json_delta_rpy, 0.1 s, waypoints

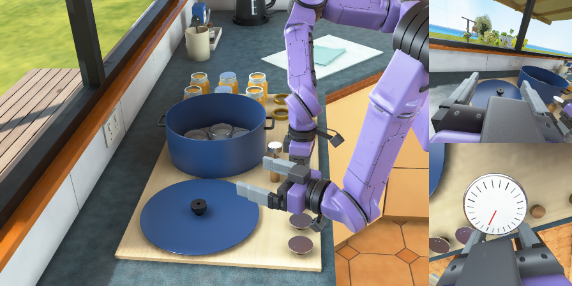R 383 50 38, 0 0 -100, -25 -97 0, 67. L 496 289 210, 86 -50 0, -50 -86 0, 94. Base. Camera 481 1163 817, 9 -85 -51, -100 -7 -6

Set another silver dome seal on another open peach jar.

{"right": {"position": {"x": -0.2, "y": -0.1, "z": 0.3}, "rotation": {"roll": 0.1, "pitch": -0.1, "yaw": 0.1}, "grip": 0.45}, "left": {"position": {"x": 0.2, "y": -0.5, "z": -0.1}}}
